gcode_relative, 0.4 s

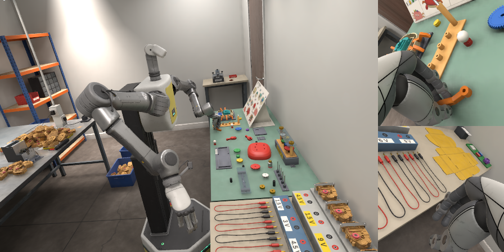R 250 -739 169, 0 0 -100, 43 -90 0, 22, tips 15 31 134, 26 70 136, 7 70 135, -11 43 71. L 362 404 21, -14 10 -98, -58 -82 0, 6, tips 16 -37 134, 26 -59 135, 7 -60 135, -11 -44 69. Base. Camera 394 -1376 807, -13 91 -38, 99 8 -15

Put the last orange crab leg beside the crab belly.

T1 G91 G1 X0.0 Y0.0 Z0.0 A0.0 B0.0 C0.0 S22.7
T2 G91 G1 X-0.1 Y0.4 Z2.8 A0.0 B0.0 C0.0 S0.0
T2 M100 (index) -0.2 0.6 -1.0
T2 M100 (middle) 0.6 1.6 -0.9
T2 M100 (ring) 0.0 -0.1 -3.8
